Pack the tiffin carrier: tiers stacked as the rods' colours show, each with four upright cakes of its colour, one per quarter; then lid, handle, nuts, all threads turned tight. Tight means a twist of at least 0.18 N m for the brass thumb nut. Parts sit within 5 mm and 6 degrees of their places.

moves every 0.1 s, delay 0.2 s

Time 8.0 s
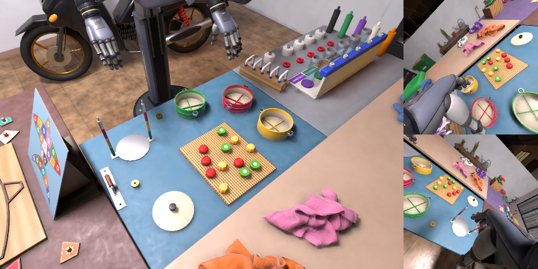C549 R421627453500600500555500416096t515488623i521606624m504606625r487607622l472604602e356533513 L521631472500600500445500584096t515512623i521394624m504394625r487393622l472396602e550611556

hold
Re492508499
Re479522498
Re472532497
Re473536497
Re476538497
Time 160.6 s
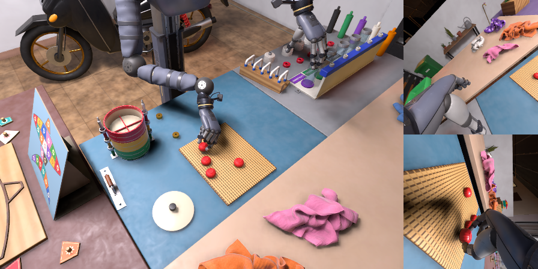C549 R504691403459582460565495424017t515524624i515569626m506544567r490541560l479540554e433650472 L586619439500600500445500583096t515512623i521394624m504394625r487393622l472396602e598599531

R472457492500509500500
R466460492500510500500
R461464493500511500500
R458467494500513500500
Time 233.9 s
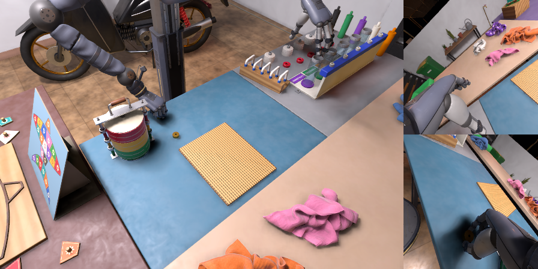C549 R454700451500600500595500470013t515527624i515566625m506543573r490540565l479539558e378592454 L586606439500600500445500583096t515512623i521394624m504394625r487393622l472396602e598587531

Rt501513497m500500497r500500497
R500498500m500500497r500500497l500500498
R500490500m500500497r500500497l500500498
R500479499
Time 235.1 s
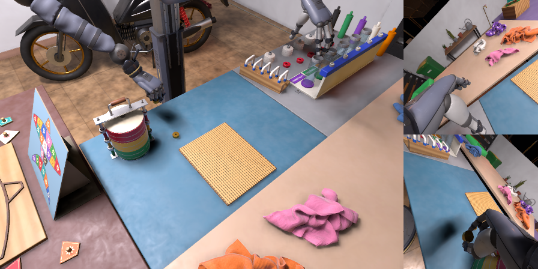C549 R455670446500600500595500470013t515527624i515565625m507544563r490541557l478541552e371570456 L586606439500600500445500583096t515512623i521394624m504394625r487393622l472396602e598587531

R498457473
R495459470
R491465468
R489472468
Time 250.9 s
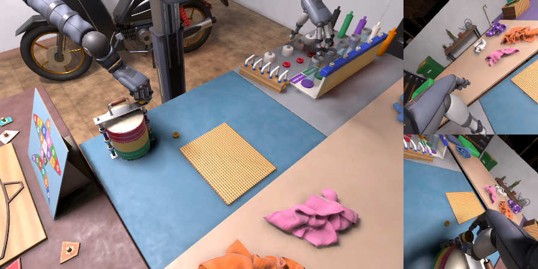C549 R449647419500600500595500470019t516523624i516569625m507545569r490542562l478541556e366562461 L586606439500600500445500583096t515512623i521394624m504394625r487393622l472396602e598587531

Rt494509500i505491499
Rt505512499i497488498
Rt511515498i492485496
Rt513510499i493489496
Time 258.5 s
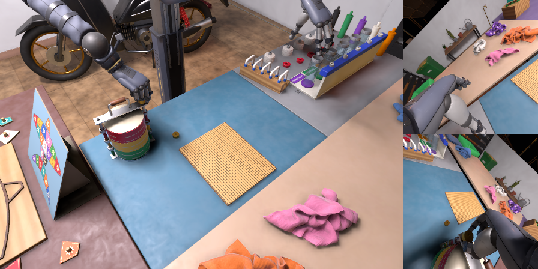C549 R449648419500600500595500470016t517525624i515567625m507545569r490542562l478541556e366562461 L586606439500600500445500583096t515512623i521394624m504394625r487393622l472396602e598587531

Rt483507500i515493500
Rt489509500i511492500
Rt499511500i502490499
Rt508514499i495487497
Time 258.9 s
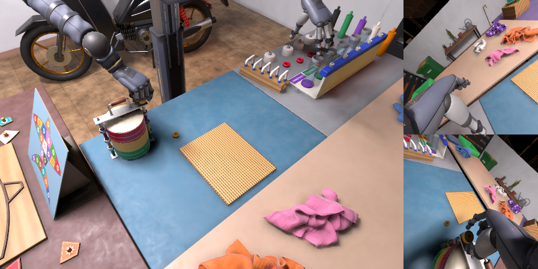C549 R449647419500600500595500470016t503525624i528567625m507545569r490542562l478541556e366562461 L586606439500600500445500583096t515512623i521394624m504394625r487393622l472396602e598587531

Rt512515498i492485495
Rt513509499i493489496
Ri493490496
Rt513509498i493490495
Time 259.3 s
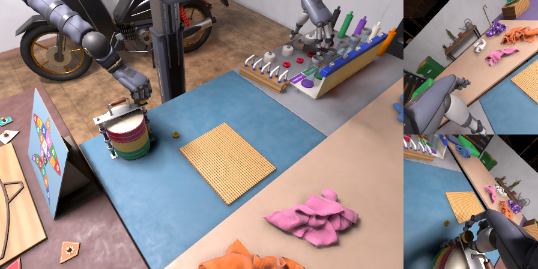C549 R449647419500600500595500470003t501534624i530558625m507545569r490542562l478541556e366562461 L586606439500600500445500583096t515512623i521394624m504394625r487393622l472396602e598587531

Rt513511497i493489495
Rt513512496i493489495
Rt513514495i493488495
Rt512515495i494487495
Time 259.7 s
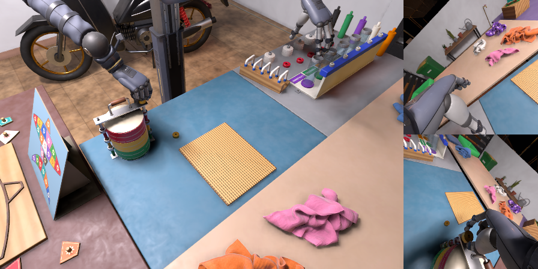C549 R449647419500600500595500470008t505530625i526561625m507545569r490542562l478541556e366562461 L586606439500600500445500583096t515512623i521394624m504394625r487393622l472396602e598587531

Rt511516495i496486495
Rt509517495
Rt503500499i498502500
Rt501497499i499505500
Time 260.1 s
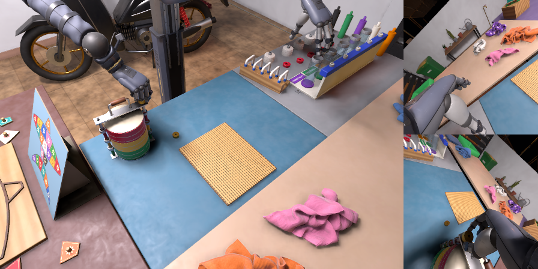C549 R449648419500600500595500470013t514527625i517564625m507545569r490542562l478541556e366562461 L586606439500600500445500583096t515512623i521394624m504394625r487393622l472396602e598587531

Rt500496499i499505500
Rt496498500i504503500
Rt488501500i511499500
Rt483506500i515495500
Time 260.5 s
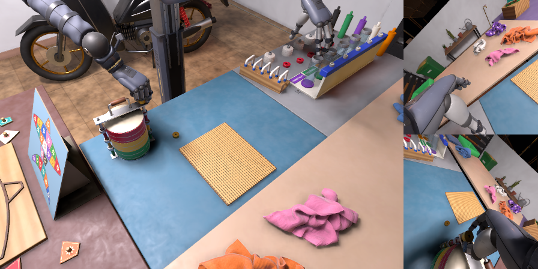C549 R449647419500600500595500470018t517524624i515568625m507545569r490542562l478541556e366562461 L586606439500600500445500583096t515512623i521394624m504394625r487393622l472396602e598587531

Rt485508500i514493500
Rt494509500i505491499
Rt505512500i497488498
Rt511515499i492485496
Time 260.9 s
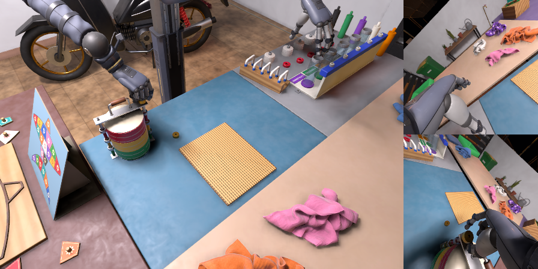C549 R449647419500600500595500470013t500527624i530565625m507545569r490542562l478541556e366562461 L586606439500600500445500583096t515512623i521394624m504394625r487393622l472396602e598587531

Rt513510499i493489496
Rt513509499
Rt513509498i493490496
Rt513510497i493489495
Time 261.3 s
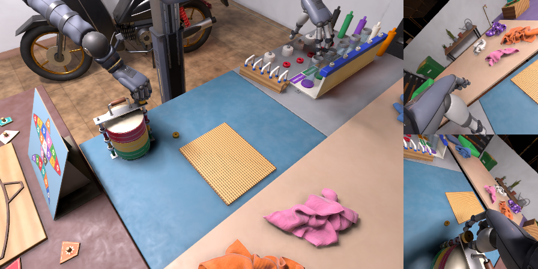C549 R449647419500600500595500470003t501533625i529558625m507545569r490542562l478541556e366562461 L586606439500600500445500583096t515512623i521394624m504394625r487393622l472396602e598587531

Rt513512496i493489495
Rt513513496i493488495
Rt513515495
Ri495486495
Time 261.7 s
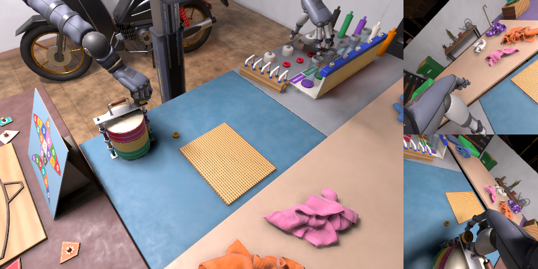C549 R449647419500600500595500470010t506529625i524562625m507545569r490542562l478541556e366562461 L586606439500600500445500583096t515512623i521394624m504394625r487393622l472396602e598587531

Rt510517495
R500500501t504501500i497501500
Rt502498499i499504500
Rt501496499i499505500
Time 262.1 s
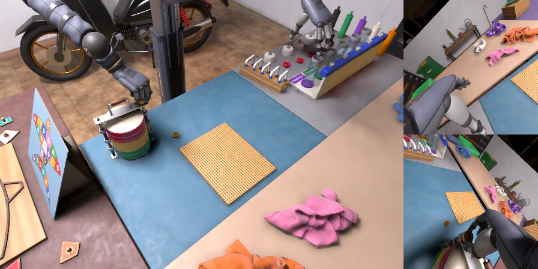C549 R449648419500600500595500470013t515526625i515564625m507545569r490542562l478541556e366562461 L586606439500600500445500583096t515512623i521394624m504394625r487393622l472396602e598587531

Rt498497499i501504499
Rt491499500i508501500
Rt484504500i514497500
Rt484508500i516493500
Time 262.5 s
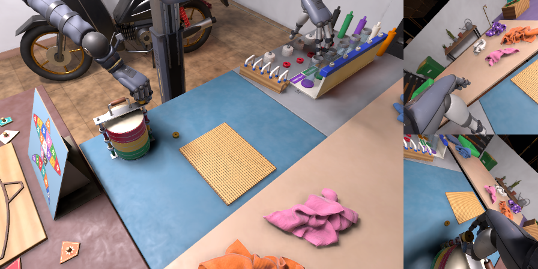C549 R449648419500600500595500470019t517523624i515569625m507545569r490542562l478541556e366562461 L586606439500600500445500583096t515512623i521394624m504394625r487393622l472396602e598587531

Rt490509500i509492500
Rt501511500i500489499
Rt509514499i493486497
Rt512514498i492485495
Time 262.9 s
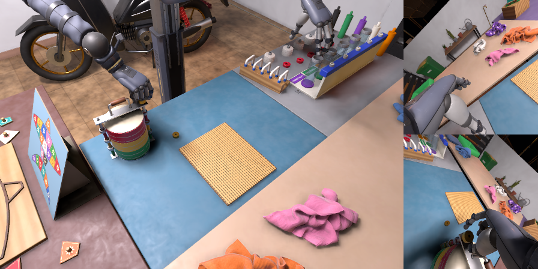C549 R449648419500600500595500470010t499529624i532563625m507545569r490542562l478541556e366562461 L586606439500600500445500583096t515512623i521394624m504394625r487393622l472396602e598587531

Rt513509499i494490496
Rt513509499i493490496
Rt514509498i493490495
Rt513511497i493489495
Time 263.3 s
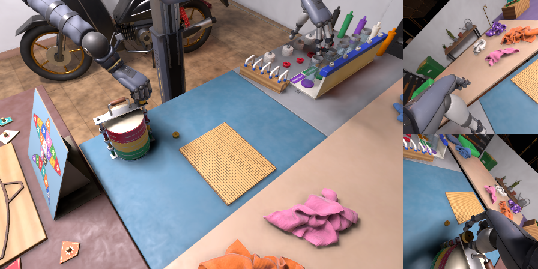C549 R449648419500600500595500470003t501533624i529558625m507545569r490542562l478541556e366562461 L586606439500600500445500583096t515512623i521394624m504394625r487393622l472396602e598587531

Rt513513496i493488495
Rt513514495i493488495
Rt512515495i494487495
Rt511517495
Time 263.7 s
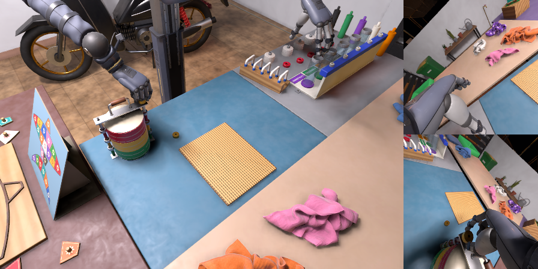C549 R449648419500600500595500470010t507529625i524562625m507545569r490542562l478541556e366562461 L586606439500600500445500583096t515512623i521394624m504394625r487393622l472396602e598587531

hold
Rt503499499i499502500
Rt501496499i499505500
Rt500496500i499505500
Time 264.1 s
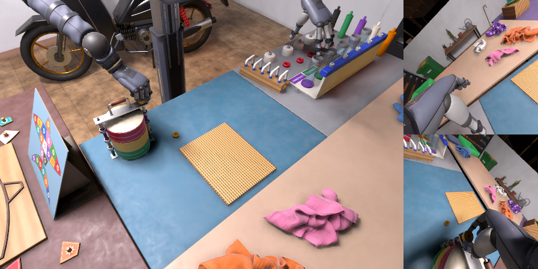C549 R449648419500600500595500470013t516527625i515564625m507545569r490542562l478541556e366562461 L586606439500600500445500583096t515512623i521394624m504394625r487393622l472396602e598587531

Rt494498500i505503500
Rt487502500i512499500
Rt483507500i516494500
Rt487509500i512492500
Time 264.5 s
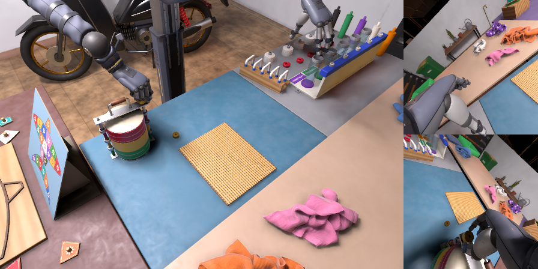C549 R449647419500600500595500470020t515523624i516569625m507545569r490542562l478541556e366562461 L586606439500600500445500583096t515512623i521394624m504394625r487393622l472396602e598587531

Rt496510500i504491499
Rt506513499i495487497
Rt511514498i492485495
Rt513509499i493489496
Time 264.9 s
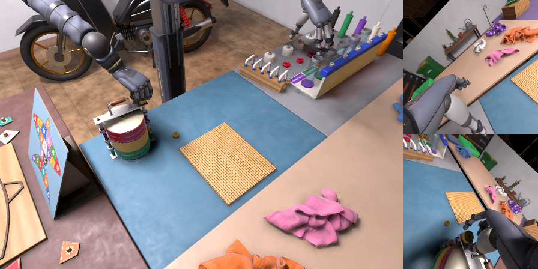C549 R449648419500600500595500470007t499531624i532561625m507545569r490542562l478541556e366562461 L586606439500600500445500583096t515512623i521394624m504394625r487393622l472396602e598587531

Rt513509499
Rt513509498i493490496
Rt513511497i493489495
Rt513512496i493489495
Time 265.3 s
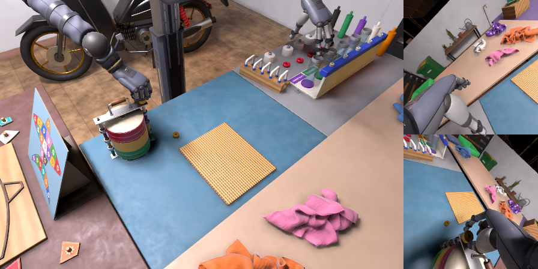C549 R449648419500600500595500470005t503532625i528559625m507545569r490542562l478541556e366562461 L586606439500600500445500583096t515512623i521394624m504394625r487393622l472396602e598587531

Rt513514496i493488495
Rt513515495i494487495
Ri496486495
Rt509517494
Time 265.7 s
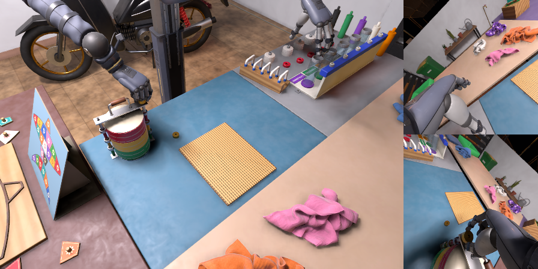C549 R449648419500600500595500470011t509528625i522563625m507545569r490542562l478541556e366562461 L586606439500600500445500583096t515512623i521394624m504394625r487393622l472396602e598587531

Rt503500499i498501500
Rt502497499i499504500
Rt501496500i499505500
Rt497498500i502504500
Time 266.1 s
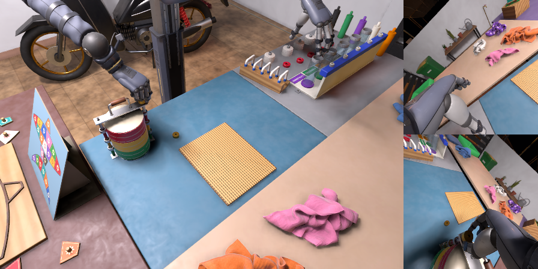C549 R449648419500600500595500470014t516526624i515565625m507545569r490542562l478541556e366562461 L586606439500600500445500583096t515512623i521394624m504394625r487393622l472396602e598587531

Rt489500500i509501500
Rt484505500i515496500
Rt485508500i515492500
R500500500t492509500i507491499
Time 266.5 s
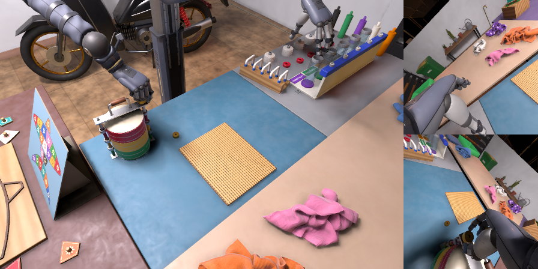C549 R449648419500600500595500470020t513523624i518569625m507545569r490542562l478541556e366562461 L586606439500600500445500583096t515512623i521394624m504394625r487393622l472396602e598587531

Rt502512499i498489498
Rt510514498i492486496
Rt511514498i492486496
Rt513509499i494490496
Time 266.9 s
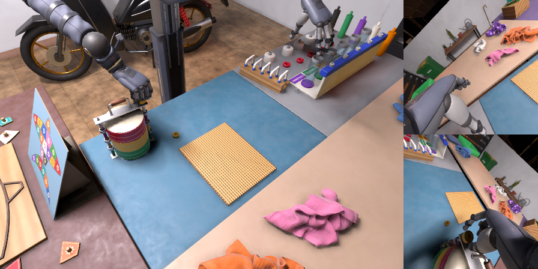C549 R449648419500600500595500470005t499533624i531559624m507545569r490542562l478541556e366562461 L586606439500600500445500583096t515512623i521394624m504394625r487393622l472396602e598587531

R500500500t513509499i494490496
Rt514510498i494490495
Rt514511497i493489495
Rt514512496i493489495
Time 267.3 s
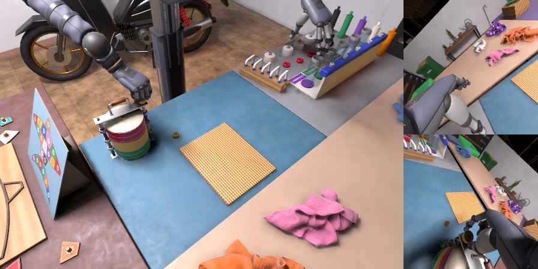C549 R449648419500600500595500470006t503532624i528560625m507545569r490542562l478541556e366562461 L586606439500600500445500583096t515512623i521394624m504394625r487393622l472396602e598587531

Rt513514495i493488495
Rt512515495i495486495
Rt510517495i497486495
Rt508517495
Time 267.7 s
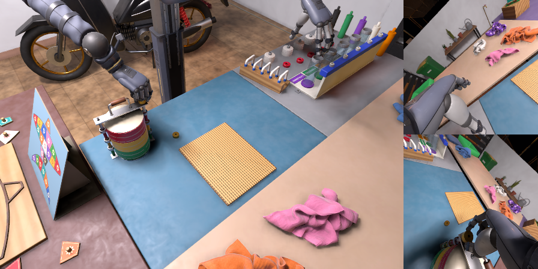C549 R449648419500600500595500470012t510528625i521564625m507545569r490542562l478541556e366562461 L586606439500600500445500583096t515512623i521394624m504394625r487393622l472396602e598587531

Rt502499499i498503500
Rt502496499i499506500
Rt499496500i500505500
Rt493498500i506502500
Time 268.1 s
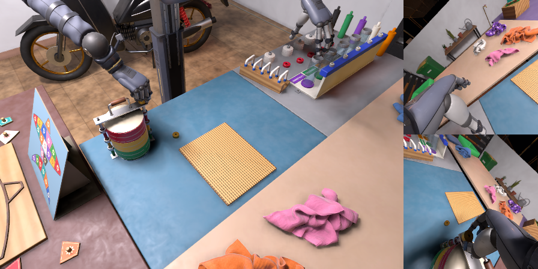C549 R449648419500600500595500470014t516526624i515565625m507545569r490542562l478541556e366562461 L586606439500600500445500583096t515512623i521394624m504394625r487393622l472396602e598587531

Rt486503500i513497500
Rt483507500i515493500
Rt489509500i511492500
Rt498510500i502490499
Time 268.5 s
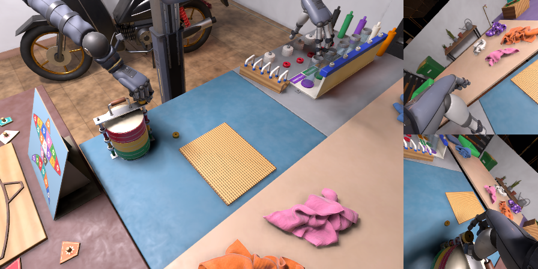C549 R449648419500600500595500470019t509523624i522569625m507545569r490542562l478541556e366562461 L586606439500600500445500583096t515512623i521394624m504394625r487393622l472396602e598587531

Rt508513499i495487497
Rt512514498i492485495
Rt513509499i493489496
Rt513509499i493490496
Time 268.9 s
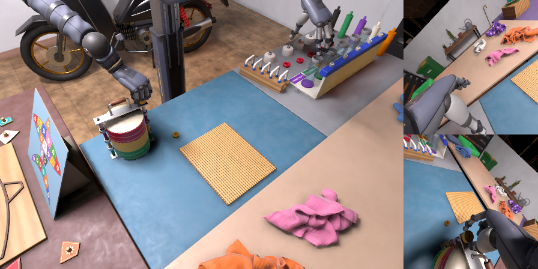C549 R449648419500600500595500470004t500533624i530558625m507545569r490542562l478541556e366562461 L586606439500600500445500583096t515512623i521394624m504394625r487393622l472396602e598587531

Rt513509498i493490496
Rt513511497i493489495
Rt513512496i493489495
Rt513514495i493488494
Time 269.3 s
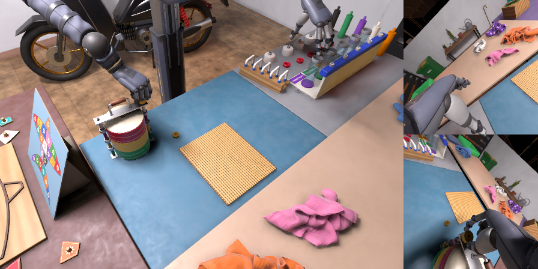C549 R449648419500600500595500470007t504531625i527560625m507545569r490542562l478541556e366562461 L586606439500600500445500583096t515512623i521394624m504394625r487393622l472396602e598587531

Rt512515495i494487495
Rt510516495i496486495
hold
Rt502500499i498502500
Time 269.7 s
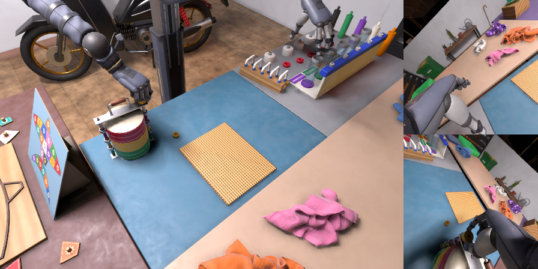C549 R449648419500600500595500470013t512527625i519564625m507545569r490542562l478541556e366562461 L586606439500600500445500583096t515512623i521394624m504394625r487393622l472396602e598587531

Rt501497499i499505500
Rt501496499
Rt496498500i504503500
Rt488501500i510499500
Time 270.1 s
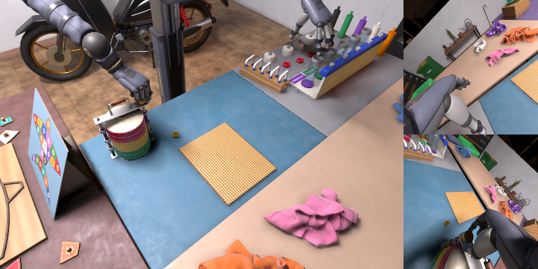C549 R449648419500600500595500470016t516525624i515567625m507545569r490542562l478541556e366562461 L586606439500600500445500583096t515512623i521394624m504394625r487393622l472396602e598587531

Rt483505500i515495500
Rt485508500i514493500
Rt494509500i506491499
Rt505512500i497488498
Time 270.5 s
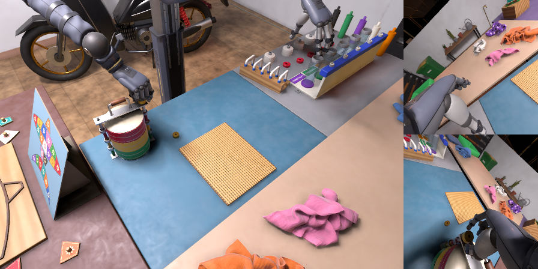C549 R449648419500600500595500470017t505525624i525567625m507545569r490542562l478541556e366562461 L586606439500600500445500583096t515512623i521394624m504394625r487393622l472396602e598587531

Rt511515499i492485496
Rt514510499
Ri493490496
Rt513509498
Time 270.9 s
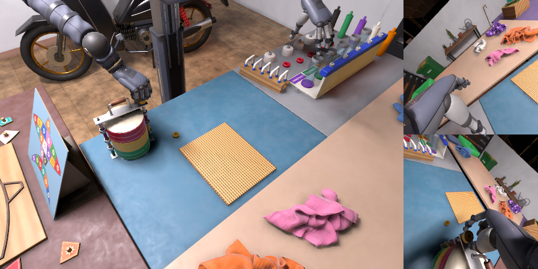C549 R449648419500600500595500470003t500534624i530558625m507545569r490542562l478541556e366562461 L586606439500600500445500583096t515512623i521394624m504394625r487393622l472396602e598587531

Rt513510497i493489495
Rt513512496i493489494
Rt513513496i493488495
Rt513515495i493488495
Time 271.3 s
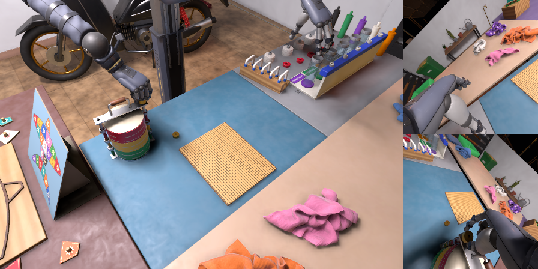C549 R449648419500600500595500470008t505530625i527560625m507545569r490542562l478541556e366562461 L586606439500600500445500583096t515512623i521394624m504394625r487393622l472396602e598587531

Ri495486495
Rt510517495
Rt504500499i498501500
Rt502498499i498504500
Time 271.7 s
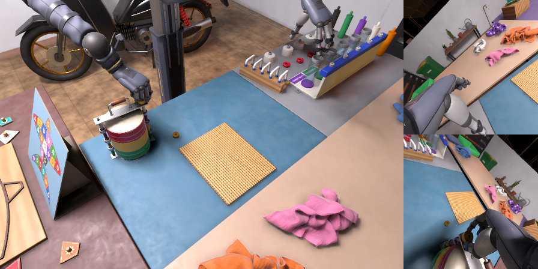C549 R449648419500600500595500470013t513527625i518564625m507545569r490542562l478541556e366562461 L586606439500600500445500583096t515512623i521394624m504394625r487393622l472396602e598587531

Rt502496499i499505500
Rt498497500i501504500
R500500500t491499500i508501500
Rt485504500i514496500
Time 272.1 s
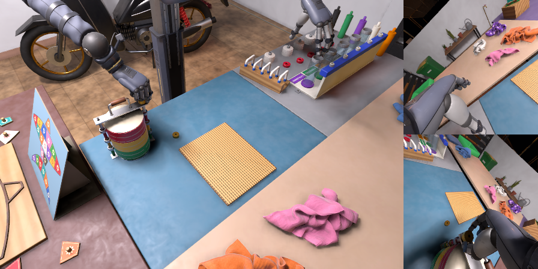C549 R449648419500600500595500470017t517524624i515568625m507545569r490542562l478541556e366562461 L586606439500600500445500583096t515512623i521394624m504394625r487393622l472396602e598587531

Rt484508500i515493500
Rt490509500i509492499
Rt500511500i500490499
Rt509514499i494486497
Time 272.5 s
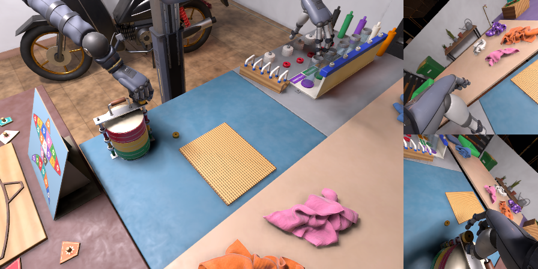C549 R449648419500600500595500470014t502526624i529566625m507545569r490542562l478541556e366562461 L586606439500600500445500583096t515512623i521394624m504394625r487393622l472396602e598587531

Rt512514498i492485496
Rt513509499i493489496
Rt513509499
Rt513509498i492490495
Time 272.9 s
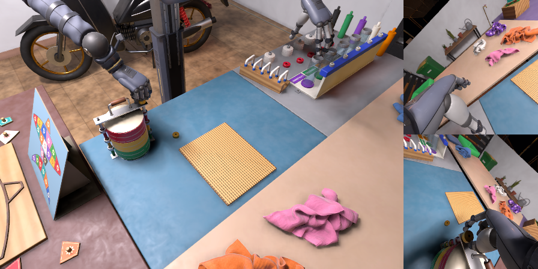C549 R449648419500600500595500470003t501534624i530558625m507545569r490542562l478541556e366562461 L586606439500600500445500583096t515512623i521394624m504394625r487393622l472396602e598587531

Rt513511497
Rt514512496i493489495
Rt513514495i494488495
Rt512515495i494487495
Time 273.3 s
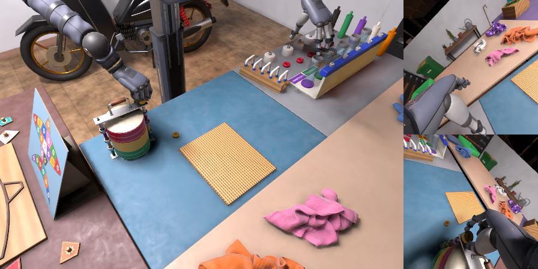C549 R449648419500600500595500470009t505529625i525561625m507545569r490542562l478541556e366562461 L586606439500600500445500583096t515512623i521394624m504394625r487393622l472396602e598587531

Rt510517495
Rt508517495
Rt502499499i498502500
Rt502496499i499505500
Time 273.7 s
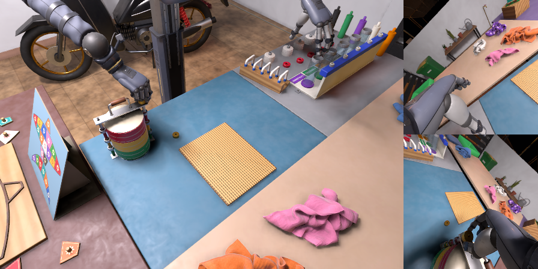C549 R449648419500600500595500470013t515527625i516564625m507545569r490542562l478541556e366562461 L586606439500600500445500583096t515512623i521394624m504394625r487393622l472396602e598587531

Rt500496500i499505500
Rt494498500i505503500
Rt487502500i512499500
Rt483507500i516494500
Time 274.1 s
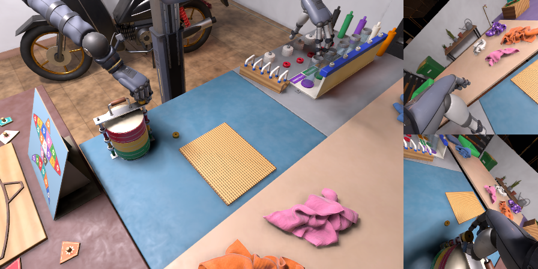C549 R449648419500600500595500470018t517524624i515568625m507545569r490542562l478541556e366562461 L586606439500600500445500583096t515512623i521394624m504394625r487393622l472396602e598587531

Rt487509500i512492500
Rt496510500i504491499
R500500500t506513499i495488497
Rt512514498i492485495
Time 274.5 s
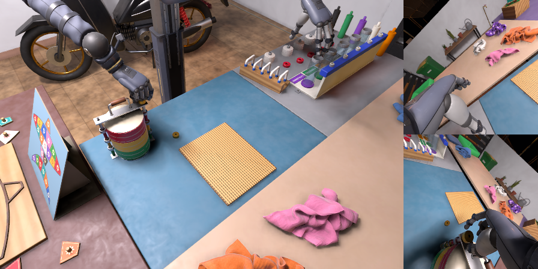C549 R449648419500600500595500470012t500528624i531564625m507545569r490542562l478541556e366562461 L586606439500600500445500583096t515512623i521394624m504394625r487393622l472396602e598587531

Rt513509499i493489496
hold
Rt513509498i493489496
Rt513511497i493489495
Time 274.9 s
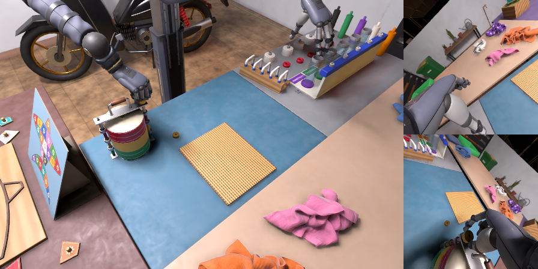C549 R449648419500600500595500470004t501534624i529559625m507545569r490542562l478541556e366562461 L586606439500600500445500583096t515512623i521394624m504394625r487393622l472396602e598587531

Rt513512496i493489495
Rt513514496i493488495
Rt512515495i494487495
Rt511516495
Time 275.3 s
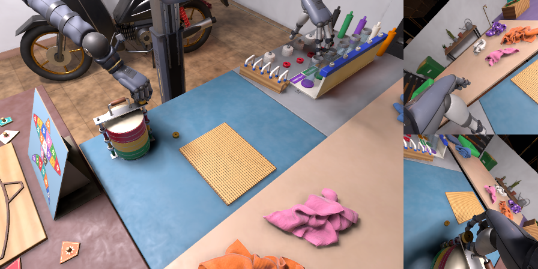C549 R449648419500600500595500470010t507529625i524562625m507545569r490542562l478541556e366562461 L586606439500600500445500583096t515512623i521394624m504394625r487393622l472396602e598587531

Rt509517494i498486495
Rt504500499i498501500
Rt502497499i498504500
Rt501496500i499505500
